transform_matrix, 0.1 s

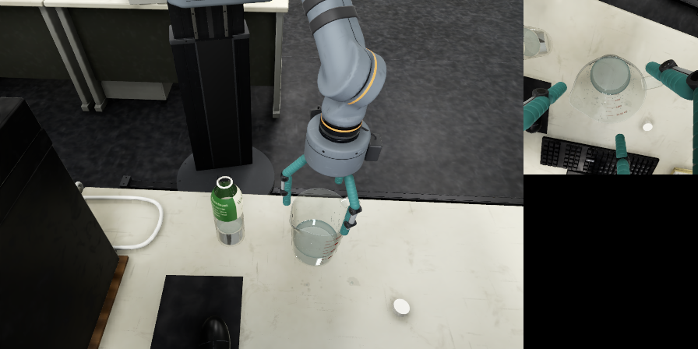R 672 168 165, -1 0 -100, -73 68 0, 128. Camera 1077 -26 737, -66 11 -74, 17 98 0
matrix: -0.684 -0.730 -0.005 0.672 -0.730 0.684 -0.003 0.168 0.006 0.002 -1.000 0.165; gripper: 0.128

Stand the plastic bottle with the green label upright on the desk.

matrix: -0.684 -0.730 -0.004 0.671 -0.730 0.684 -0.003 0.167 0.005 0.001 -1.000 0.149
